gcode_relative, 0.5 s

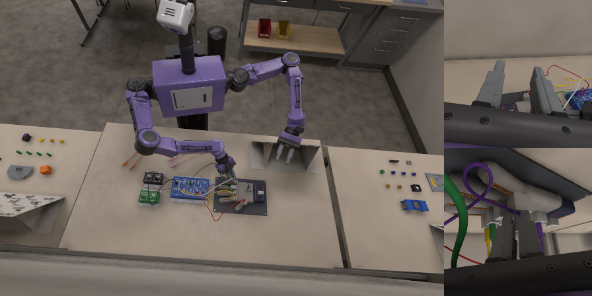R 480 154 879, 61 35 -71, -50 86 0, 10. L 513 351 1119, 81 -54 -24, -55 -83 0, 36. Base. Camera 837 -43 1960, -45 14 -88, 20 98 6

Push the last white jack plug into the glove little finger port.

T1 G91 G1 X0.7 Y-0.5 Z7.9 A0.0 B0.0 C0.0 S0.3
